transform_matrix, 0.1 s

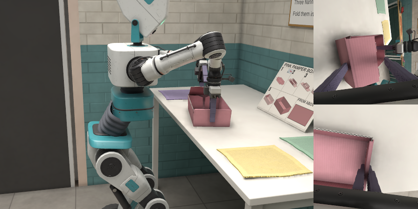R 403 -157 39, 0 -2 -100, -22 -97 2, 9. L 465 120 121, -19 -80 -57, -13 -55 82, 121. Base. Camera -202 -1582 536, 22 94 -27, 97 -22 1
right matrix: 0.975 -0.224 -0.001 0.403 -0.224 -0.974 -0.017 -0.157 0.002 0.017 -1.000 0.039; gripper: 0.009
left matrix: 0.974 -0.125 -0.191 0.465 -0.229 -0.551 -0.802 0.120 -0.005 0.825 -0.565 0.121; gripper: 0.121
base: 0.000 0.000 0.000

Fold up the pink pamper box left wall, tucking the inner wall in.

right matrix: 0.975 -0.221 -0.009 0.403 -0.221 -0.974 -0.040 -0.158 0.000 0.041 -0.999 0.036; gripper: 0.007
left matrix: 0.974 -0.124 -0.192 0.464 -0.228 -0.548 -0.805 0.113 -0.005 0.827 -0.562 0.122; gripper: 0.120
